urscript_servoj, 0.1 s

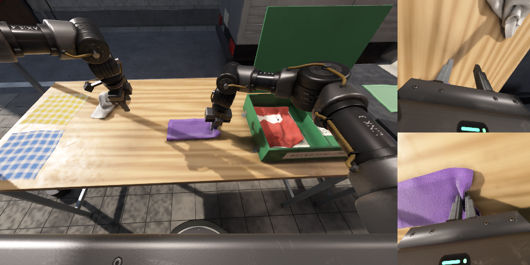R joints 88 11 -101 77 -70 -3 155, 590 -75 818, 10 10 -99, 4 -99 -10, 8. L joints 112 32 -121 91 -67 3 65, 624 313 941, 25 9 -96, 96 11 26, 48. Torso joints 685. Base. Head 0 52. Camera 124 0 1374, 62 0 -79, 0 -100 0
servoj([1.5314, 0.1874, -1.7715, 1.3517, -1.2269, -0.0497, 2.7032]) # right
rq_move(235) # right
servoj([1.9549, 0.5628, -2.1196, 1.5963, -1.1679, 0.0497, 1.1325]) # left
rq_move(143) # left
set_torso([0.685])
set_base([0.000, 0.000, 0.0000])
set_head([-0.0003, 0.9083])

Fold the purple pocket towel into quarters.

servoj([1.5275, 0.1681, -1.7763, 1.3323, -1.2284, -0.0509, 2.7029]) # right
rq_move(240) # right
servoj([1.9540, 0.5617, -2.1201, 1.5918, -1.1673, 0.0516, 1.1296]) # left
set_base([0.000, 0.000, -0.0004])
